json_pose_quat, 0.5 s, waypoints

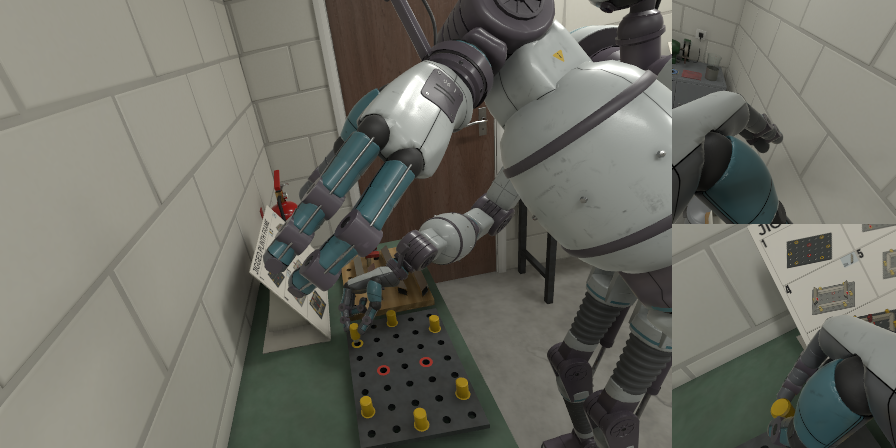R 707 39 938, 41 71 -58, 86 -50 0, 7, tips 21 38 153, 24 76 155, 9 56 78. L 708 501 1462, 81 -5 -59, -9 -99 -5, 119, tips 21 14 152, 30 -130 154, 6 -130 154. Base. Camera 676 799 1596, 3 -90 -44, -98 7 -19
{"right": {"position": [0.707, 0.039, 0.938], "rotation": [0.229, -0.770, -0.443, -0.398], "gripper": 0.007, "thumb": [0.021, 0.038, 0.153], "index": [0.024, 0.076, 0.155], "middle": [0.009, 0.056, 0.078]}, "left": {"position": [0.708, 0.501, 1.462], "rotation": [0.002, -0.889, 0.054, -0.455], "gripper": 0.119, "thumb": [0.021, 0.014, 0.152], "index": [0.030, -0.130, 0.154], "middle": [0.006, -0.130, 0.154]}, "base": [0.000, 0.000, 0.000]}

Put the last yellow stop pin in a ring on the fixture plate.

{"right": {"position": [0.707, 0.038, 0.932], "rotation": [0.242, -0.776, -0.436, -0.386], "gripper": 0.000, "thumb": [0.025, 0.062, 0.145], "index": [0.028, 0.054, 0.147], "middle": [0.009, 0.056, 0.079]}, "left": {"position": [0.708, 0.501, 1.461], "thumb": [0.021, 0.013, 0.152]}}
